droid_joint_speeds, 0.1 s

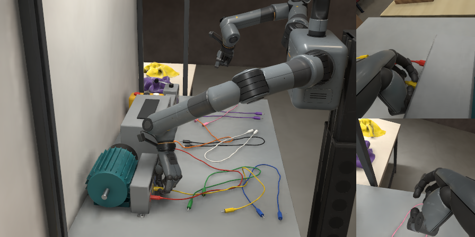R joints 99 121 -110 123 -114 81 -42, 408 -471 205, 37 6 -93, -29 -94 -17, 10, tips 17 28 108, 26 64 109, 6 44 75, -13 40 67. L joints 76 62 -103 68 -98 78 -13, 573 411 37, 34 8 -94, 69 -70 19, 0, tips 9 -39 105, 25 -55 109, 6 -45 63, -14 -43 56. Torso joints 727. Base. Camera 391 1640 847, 9 -91 -40, -99 -10 1

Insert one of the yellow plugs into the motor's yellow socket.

[-0.01, 0.00, 0.01, 0.01, 0.00, 0.02, 0.04, 0.90, 0.000, 0.000, 0.000, 0.000, 0.000, 0.000, 0.000, 0.000, 0.000, 0.000, 0.000, 0.000, -0.01, -0.06, 0.01, -0.11, 0.02, 0.00, -0.05, 1.00, 0.000, 0.000, 0.000, 0.000, 0.000, 0.000, 0.000, 0.000, 0.000, 0.000, 0.000, 0.000, 0.000, 0.000, 0.000, 0.01]
